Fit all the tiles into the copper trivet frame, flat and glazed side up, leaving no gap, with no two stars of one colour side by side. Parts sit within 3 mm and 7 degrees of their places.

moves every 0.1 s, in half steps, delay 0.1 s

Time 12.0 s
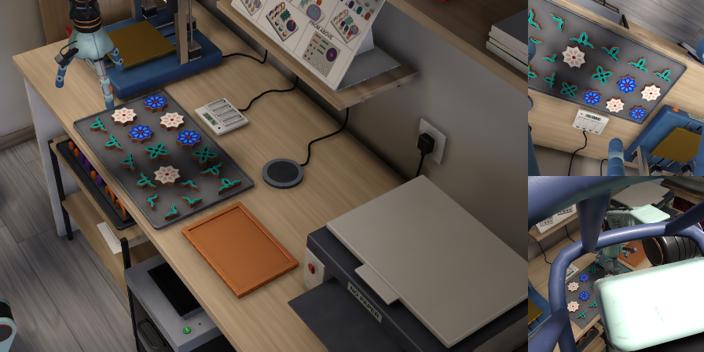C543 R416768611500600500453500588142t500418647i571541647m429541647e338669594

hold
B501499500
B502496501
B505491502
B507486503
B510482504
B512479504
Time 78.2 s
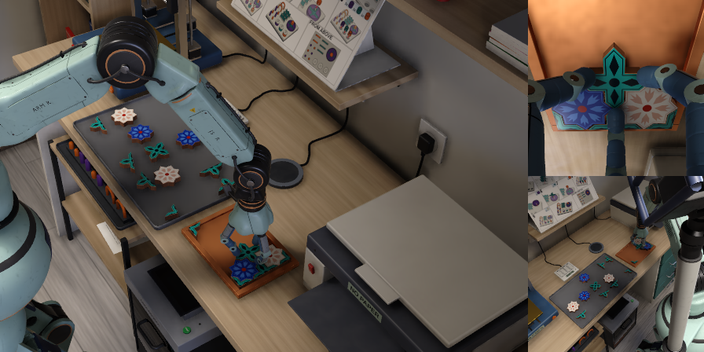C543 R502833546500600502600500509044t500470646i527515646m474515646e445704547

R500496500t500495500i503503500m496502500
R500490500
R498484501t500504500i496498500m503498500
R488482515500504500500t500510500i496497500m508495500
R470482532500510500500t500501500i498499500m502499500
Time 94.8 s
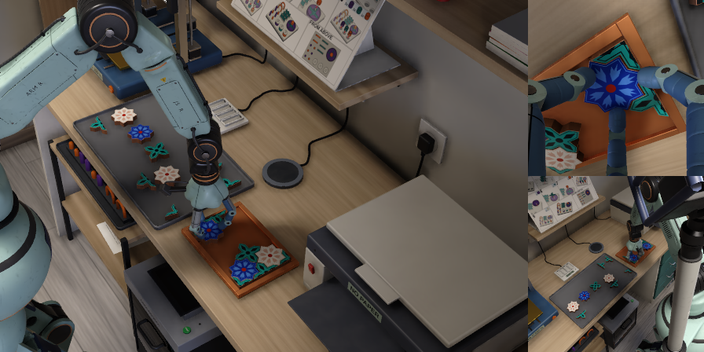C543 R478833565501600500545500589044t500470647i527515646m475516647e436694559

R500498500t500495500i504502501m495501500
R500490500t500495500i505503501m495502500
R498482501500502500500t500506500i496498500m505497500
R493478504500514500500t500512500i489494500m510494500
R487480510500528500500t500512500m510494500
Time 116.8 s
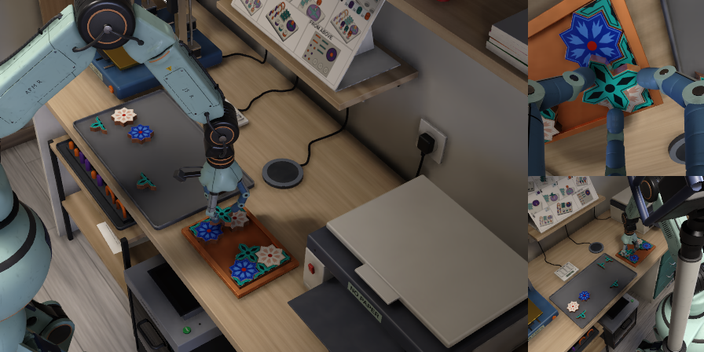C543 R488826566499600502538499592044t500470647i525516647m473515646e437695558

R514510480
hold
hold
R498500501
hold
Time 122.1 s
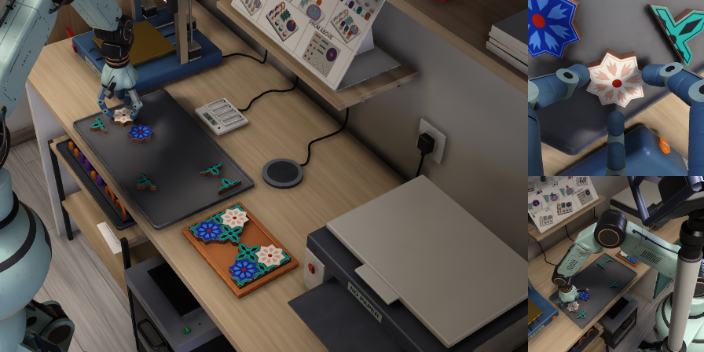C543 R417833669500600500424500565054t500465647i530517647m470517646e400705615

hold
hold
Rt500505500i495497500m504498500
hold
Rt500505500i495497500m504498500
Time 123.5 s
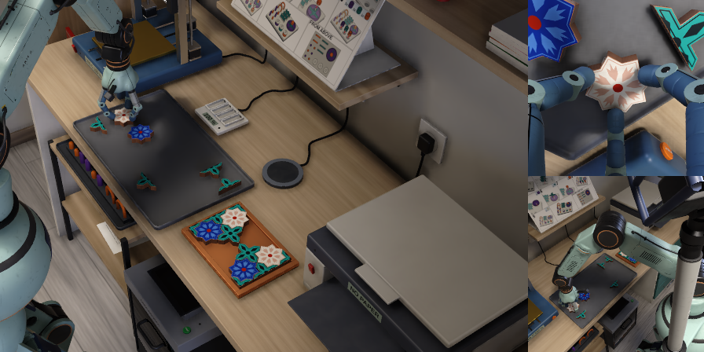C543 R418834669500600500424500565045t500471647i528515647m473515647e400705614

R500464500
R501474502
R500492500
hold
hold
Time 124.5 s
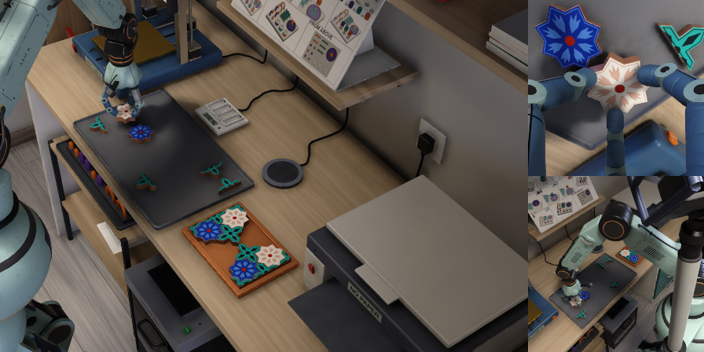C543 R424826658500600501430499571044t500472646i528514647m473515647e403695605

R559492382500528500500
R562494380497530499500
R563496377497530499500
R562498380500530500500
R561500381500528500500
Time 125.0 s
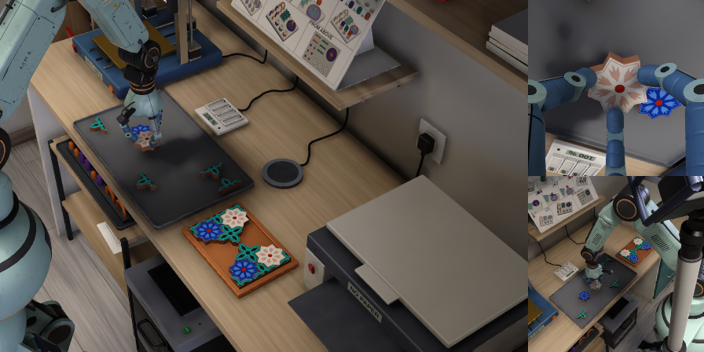C543 R441824626500600501452499588044t500472646i528514647m473515647e413687588

R562500380497528499500
R562500380497530499500
R562498380498530501500
R564498379500530500500
R563500381499528498500
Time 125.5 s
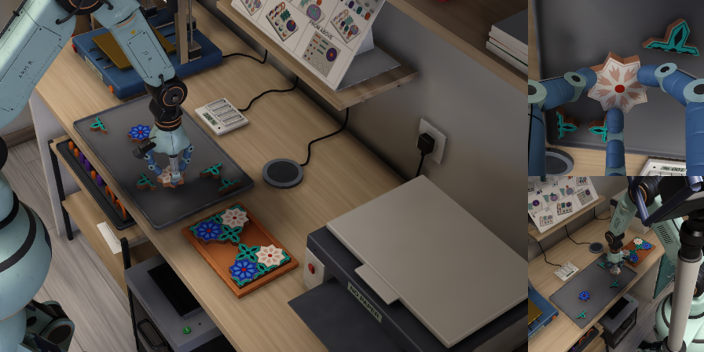C543 R459824593499600502478498597044t500472646i528514647m473515647e423685571

R564502379497528499500
R562504380497530499500
R563506381499530498500
R560510388499526498500
R555512398498524501500
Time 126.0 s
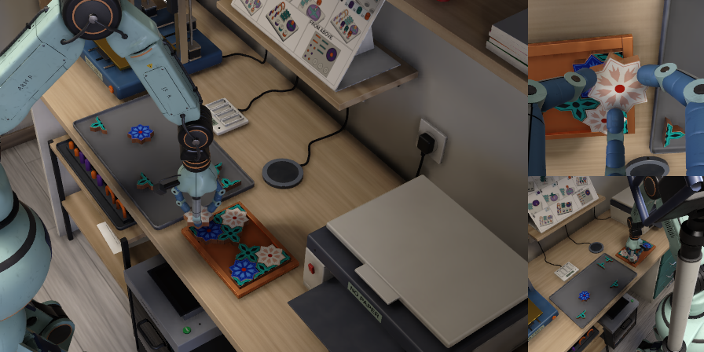C543 R476825560500600502505498600044t500472646i528514647m473515647e432688554

R541516421498520501500
R525516449499512498500
R514510477499506498500
hold
R500500500
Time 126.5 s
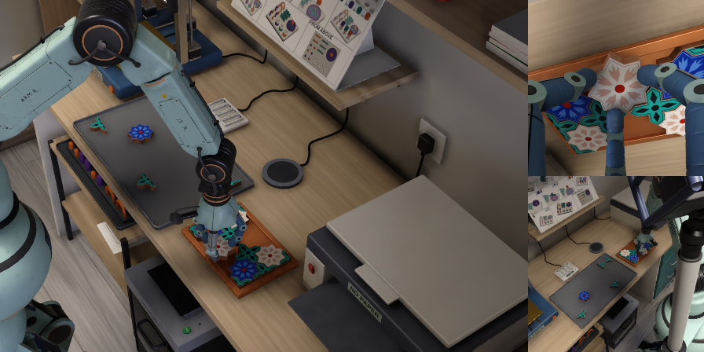C543 R485828545500600502518498598044t500472646i528514647m473515647e437693547

hold
hold
R501506502
R501512502
R504512502
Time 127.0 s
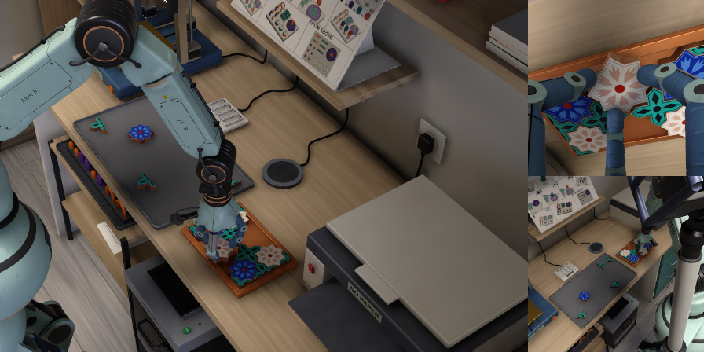C543 R485829545500600501518499598044t500472646i528514647m473515647e438694548

R507508503
R508504505
R510500508
R512498509
R511500507
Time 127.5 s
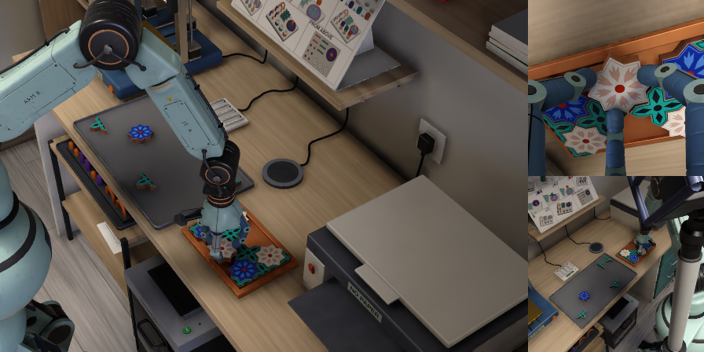C543 R487831547500600501518499598044t500472646i528514647m473515647e439695548

R510500505
R508502505
R504504502
R501508502
R500508500
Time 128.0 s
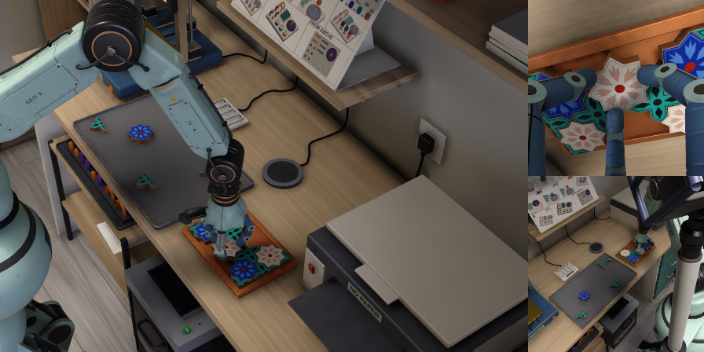C543 R489832548500600501518499598044t500472646i528514647m473515647e440697549

R500508500
R500506500
R500502500
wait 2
Rt500503499i492497497m507497498
R500498500t500499499i496500498m503499499
Rt500495500i501502499m499502500
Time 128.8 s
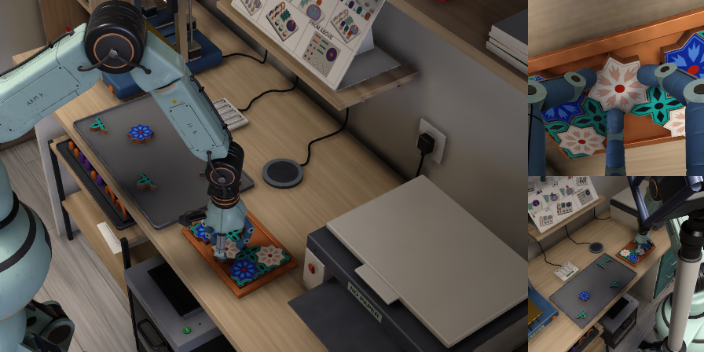C543 R489833548500600501518498598045t500472646i528514647m473515647e441697549

R500496500t500494500i502503500m497503500
R500490500i503503500
R499484503t500499500i501501500m499501500
R492482517500496500500
R480482536500492500500
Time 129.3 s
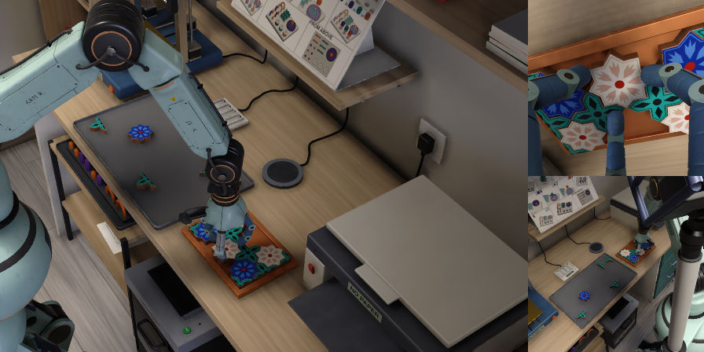C543 R488830549500600501517498598052t500466646i530517646m470517647e439695550

R464484564498490501500
R454486589498486501500
R447490605500484500500
R441494611500482500500
R440496612500482500500
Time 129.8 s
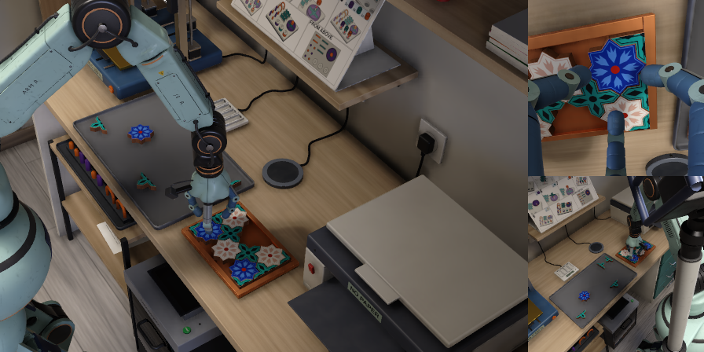C543 R476826570501600500505500600052t500466646i529517646m471517647e431689563

R439498615501482502500
R441500614501482502500
R441500614501480502500
R441500614503480501500
R441500614503482501500
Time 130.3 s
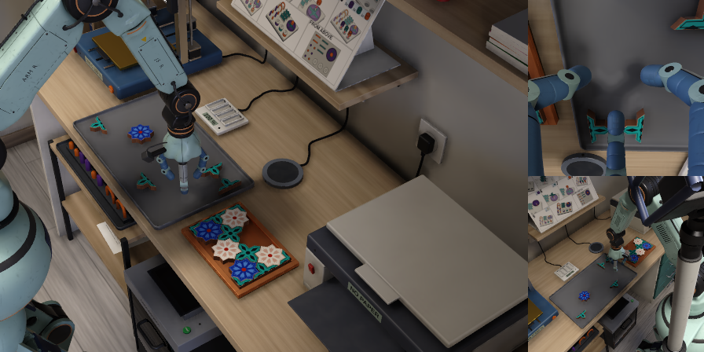C543 R459826601500600500487500599052t500466646i529517646m471517647e421688579

R439502615500482500500
R441502614500482500500
R441502614501482502500
R441504611501482502500
R444510607501482502500
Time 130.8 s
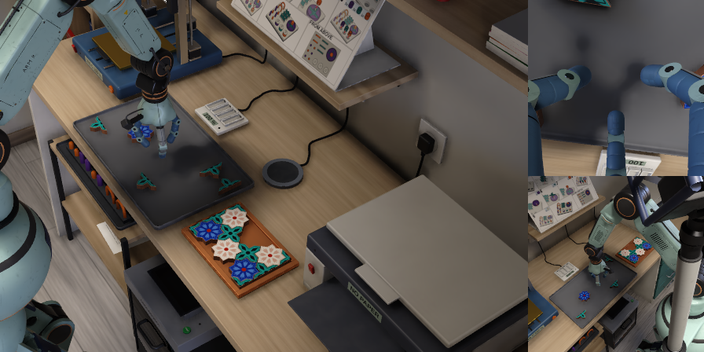C543 R442826632500600499470501595052t500466646i529517646m471517647e412692596

R448512600503484501500
R462514572503488501500
R474516546501492502500
R487510522
hold
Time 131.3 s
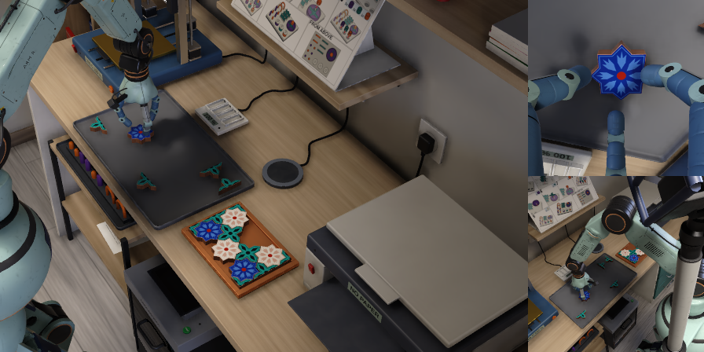C543 R431830653500600499459500591052t500466646i529517646m471517647e407698605

R500500500502500499500
hold
hold
R502512499
R502524499
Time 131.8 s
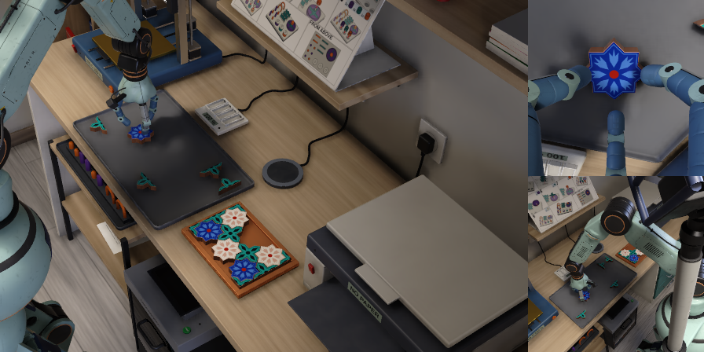C543 R431830653500600500459500591052t500466646i529517646m471517647e407699606

R500522500
R500514500
R500506500
hold
Rt500504500i496498500m504497500
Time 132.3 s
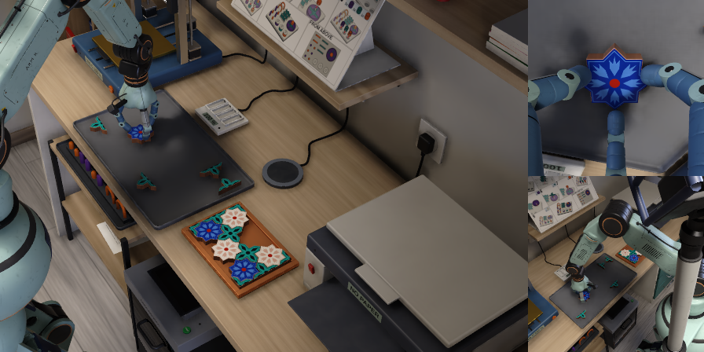C543 R431834653500600500459500591052t500467646i529517646m471517647e408701607

hold
Rt500504500i496498500m504497500
R500502500t500504500i496498500m499500500
Rt500499500i496498500m499501500
Rt500502500i497498499m504498499
Rt500505498i493496497m509495497
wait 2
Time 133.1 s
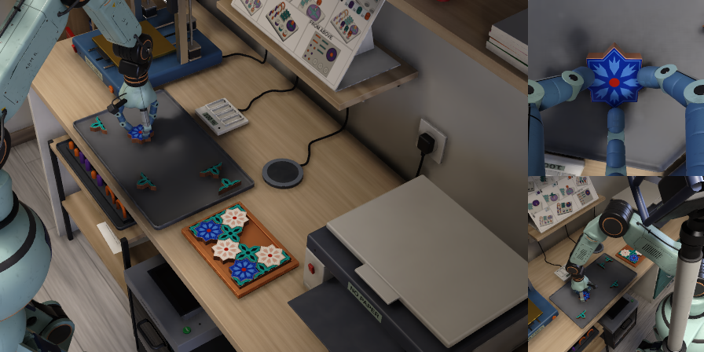C543 R431834653500600500459500591045t500470646i527515646m474515646e408701607

R500498500
R500492500
R500476500
R500464500
R500474500
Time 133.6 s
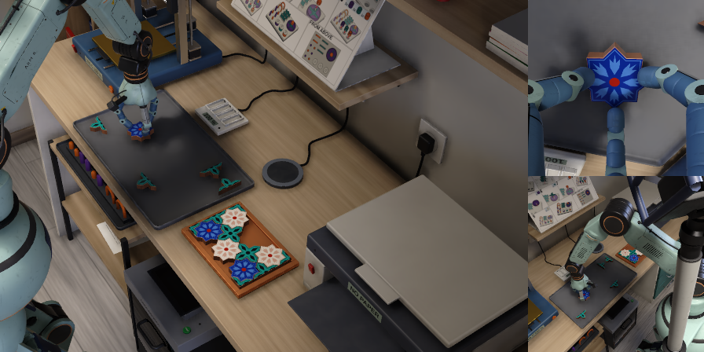C543 R431830653500600500459500591045t500470646i527515646m474515646e407698605

hold
hold
R500500500
R501498497
R511492484500506500500
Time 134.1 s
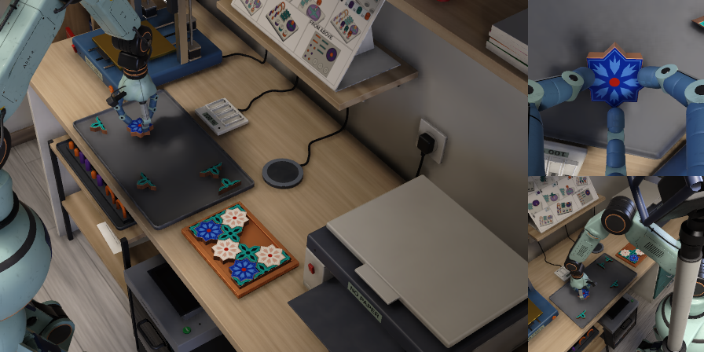C543 R431828653500600500459500591045t500470646i527515646m474515646e407697605

R525484468500512500500
R547482446500518500500
R563486424500526500500
R576490409498530501500
R581492403498532501500
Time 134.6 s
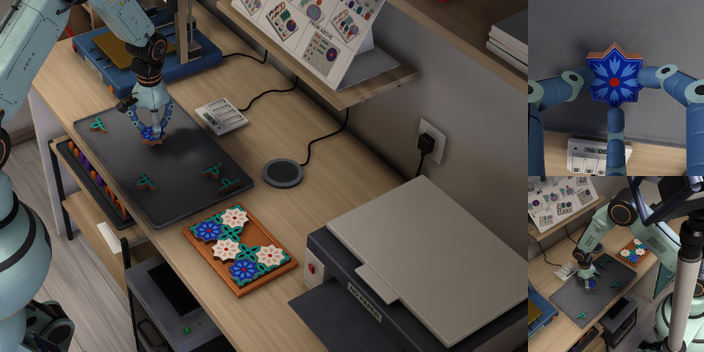C543 R445825636500600500478500598045t500470646i527515646m474515646e413692595

R582496401500534500500
R581498399499536498500
R582498401499536498500
R582500401499534498500
R584500399497534499500
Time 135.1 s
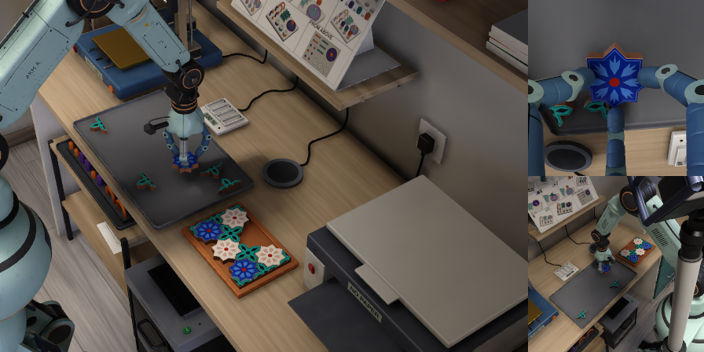C543 R468824609500600501511499599045t500470646i527515646m474515646e425692580

R583500402497534499500
R580500402499534498500
R582500401499534498500
R580502402499534498500
R582506401499534498500
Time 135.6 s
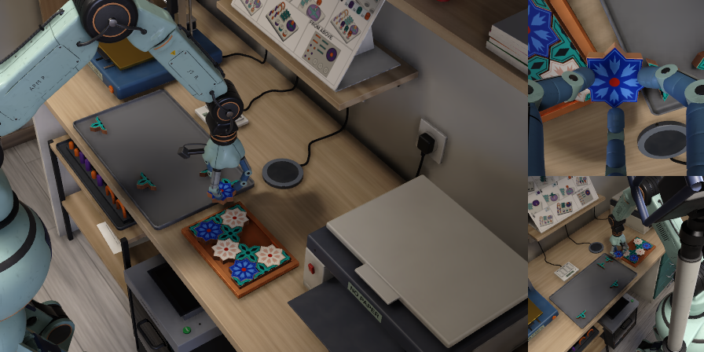C543 R491824582500600500542500591045t500470646i527515646m474515646e436696566

R577508408499532498500
R570512415499528498500
R552516435499522498500
R535516458499514498500
R516510481
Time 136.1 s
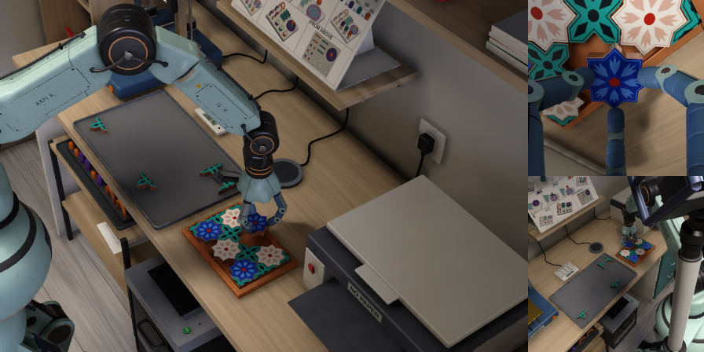C543 R508828562500600500562500578045t500470646i527515646m474515646e445705556

R504504495499502498500
hold
hold
R498506501
R498512501
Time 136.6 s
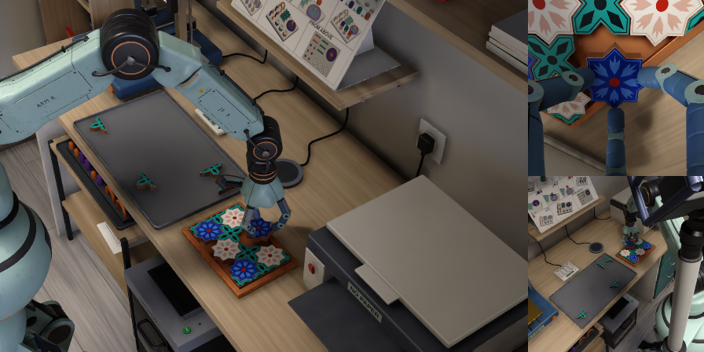C543 R508829562501600500563500578045t500470646i527515646m474515646e445706556

R497510499
R496506498
R492504495
R489502493
R488498491
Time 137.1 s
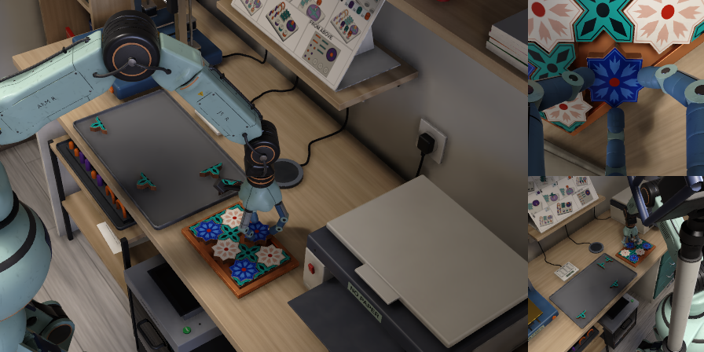C543 R507831561501600500563499578045t500470646i527515646m474515646e445706555

R488498491
R490500492
R492502495
R496504498
R499506498
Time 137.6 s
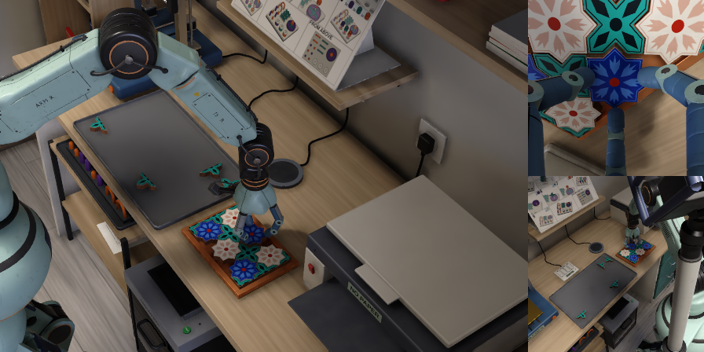C543 R504831559501600500563499578045t500470646i527515646m474515646e445705555

R500508500
R500510500
hold
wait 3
Rt500504499i494496498m506497498
R500500500t500501500i498499499m502499499
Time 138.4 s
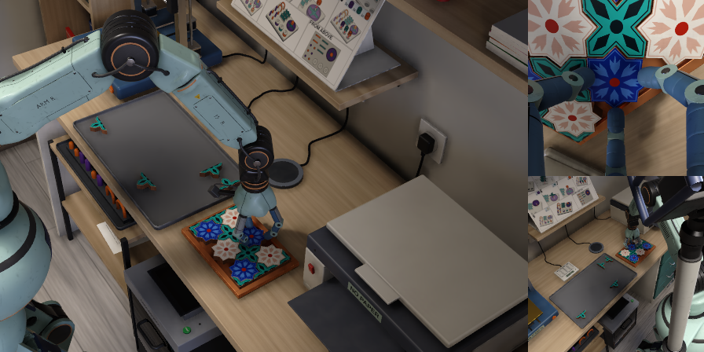C543 R504833559501600499563500578045t500470646i527515646m474515646e445706555

Rt500497500i502501500m497502500
R500496500t500495500i504502500m496503500
R500490500t500495501m495503501
R498482501500498500500t500505500i495497500m505497500
R489480509500486500500t500511500i490494500m510494500
R474480518500468500500t500512500i490494500m511494500
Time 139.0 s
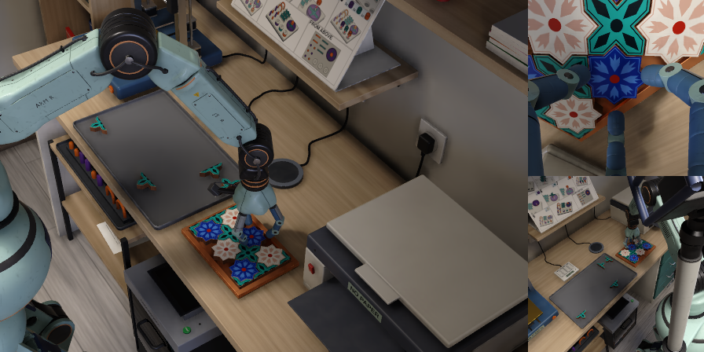C543 R504830559501600500561500579046t500469646i527515646m473516647e444703555

R453482534499446503500t500511500i490494500m510494500
R437486546499426503500t500503499i496498498m504498498
R426490552500410500500t500504500i497498500m504498500
R420494556500402500500t500502499i497499499m503498499
R418496557499402503500t500506499i494497498m507496498
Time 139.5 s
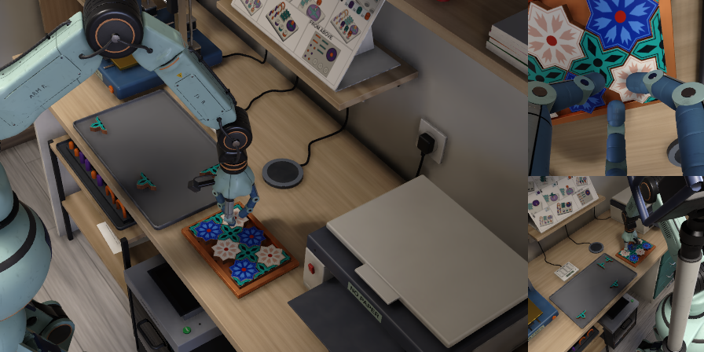C543 R488826570501600500501500600022t500481646i517510646m484510646e435693562

R418498557499404503500t500501500i499500500m501499500
R418500557501402502500t500503499i497498499m503498498
R418500557501400502500t500499501i501500501m499500501
R418500555501402502500t500503499i496498498m504498498
R417500556501402502500t500499501i501500501m499500501
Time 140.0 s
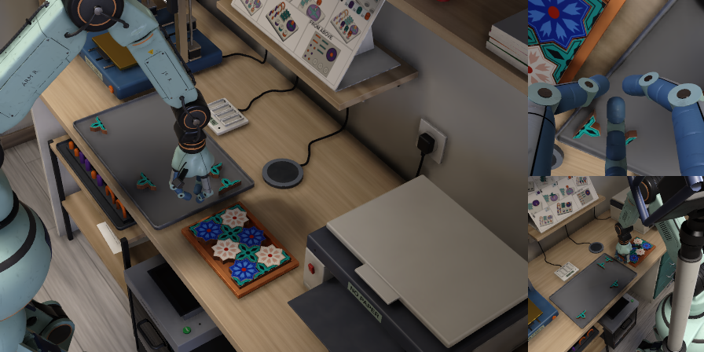C543 R465826585501600500420501560015t500484646i513508645m488507645e425687571

R418502557501402502500t500498501i502501502m497502502
R418504557498402501500
R425506553500408500500i502501501m497502501
R430510547501418502500
R448514534501438502500
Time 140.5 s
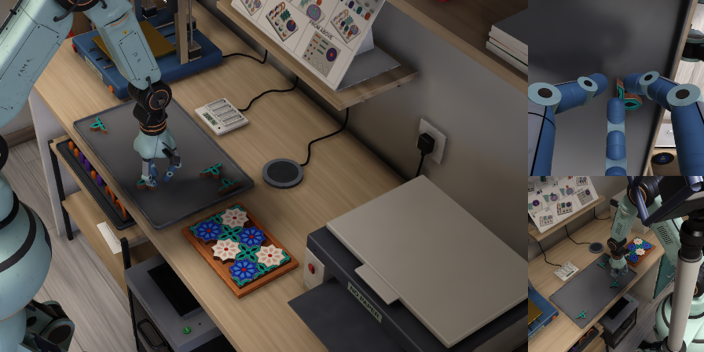C543 R443827600501600500403501475019t500483647i515508647m485509647e416684581

R465514524501460502500
R484510512501480502500
R495504503
R500500500
hold
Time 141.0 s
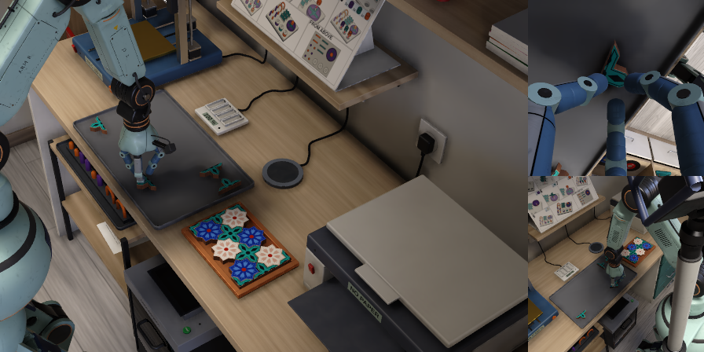C543 R436830605500600500414500450019t500483647i515509647m485509647e415685584

hold
hold
R500514500
R501528502
R501524502
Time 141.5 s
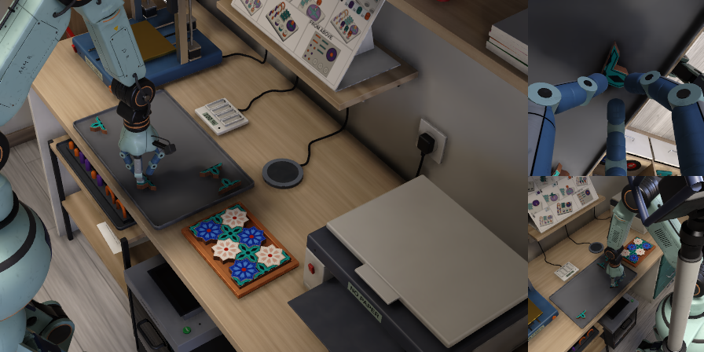C543 R437832605500600500413500450019t500483647i515509647m485509647e417688585

R500512500
hold
hold
Rt500505500i496498500m504498500
hold
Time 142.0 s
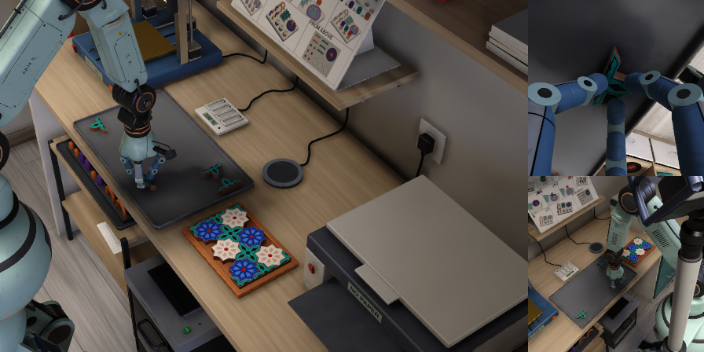C543 R437834605500600500413500450018t500483647i515508647m485509647e417689586

Rt500505500i495498500m504497500
Rt500500499i499500500m504497500
Rt500503498i496498498m503498498
R500502500t500506497i492495496m507496496
Rm507496495
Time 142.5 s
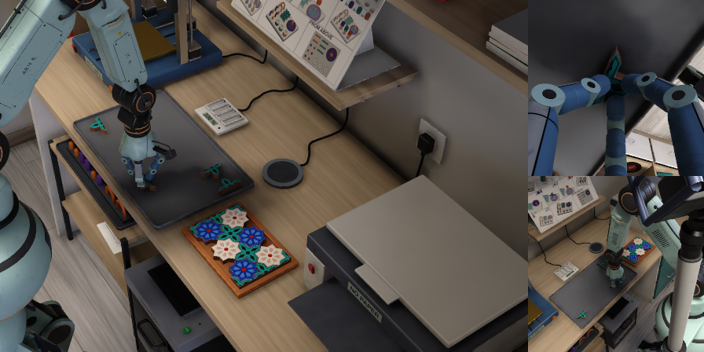C543 R437834605500600500413500450013t500485647i513507647m487507647e417689586

R500496500i492495496
R500490500
R500476500t500507497
R500466500
R500474500
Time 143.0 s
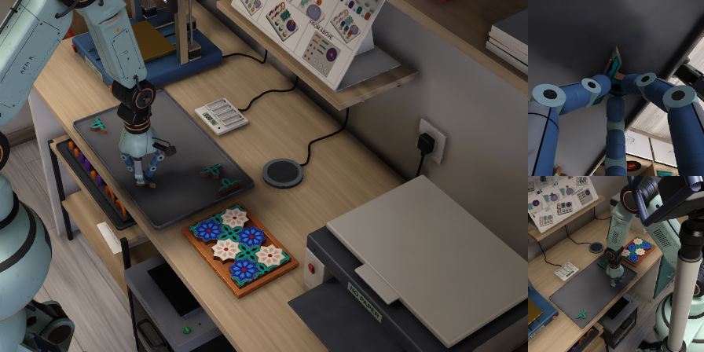C543 R437829605500600500413500450013t500486647i512507647m487507647e415685583

hold
hold
hold
hold
R507492489500514500500
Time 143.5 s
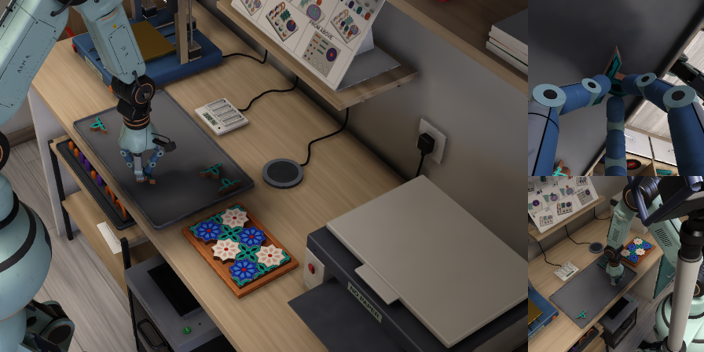C543 R437828605500600500413500450013t500486647i512507647m487507647e414684583

R518486475500532500500
R531484458500556500500
R541486444500574500500
R548490433501588502500
R549494428499594503500
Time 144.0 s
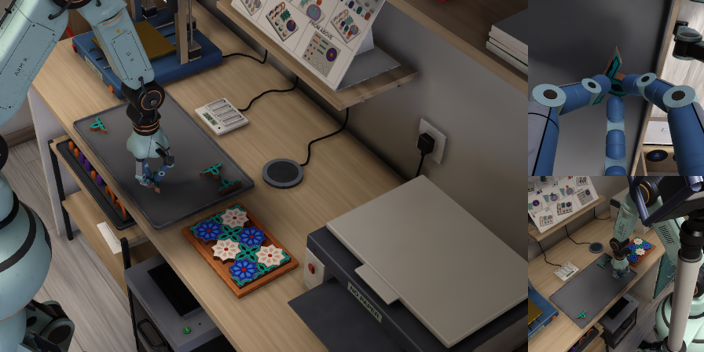C543 R446825592499600501400499505013t500486647i512507647m487507647e417682574

R553496425498596501500
R553498425498598501500
R550500425498598501500
R553500425497598499500
R553500425498598501500
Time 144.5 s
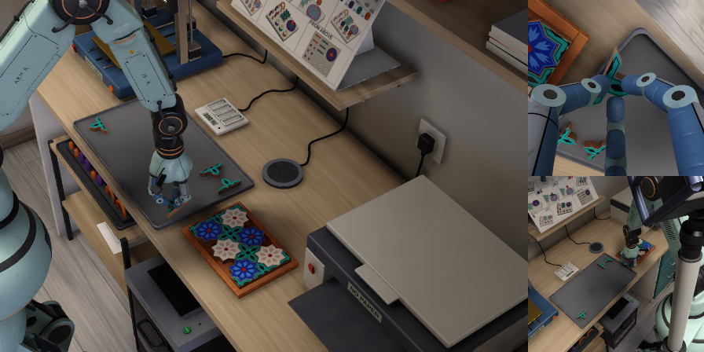C543 R460824572499600501444498583013t500486647i512507647m487507647e424683562

R551500427498598501500
R551500427497596502500
R553500425497596502500
R553502425498598501500
R551506427498598501500
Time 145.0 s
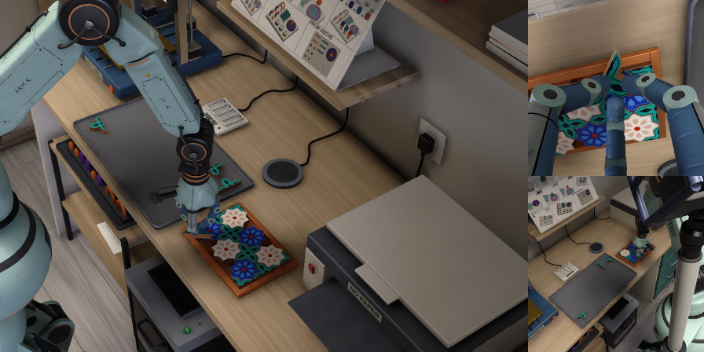C543 R475824552498600502533499594013t500486647i512507647m487507647e431687551

R547510431497592502500
R543514436497584502500
R534516451497562499500
R522516470499540498500
R511510487500520500500
